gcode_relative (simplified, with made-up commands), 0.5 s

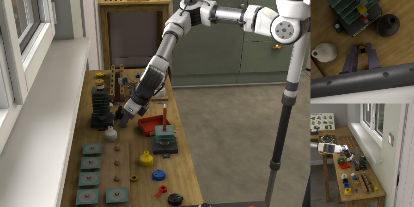R 811 36 18, 45 -21 -87, -42 -91 0, 21. Base. Camera 795 1219 737, -7 -87 -48, -100 8 0

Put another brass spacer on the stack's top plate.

G91 G1 X-10.4 Y9.2 Z33.0 A0.0 B0.0 C1.4 S10.6
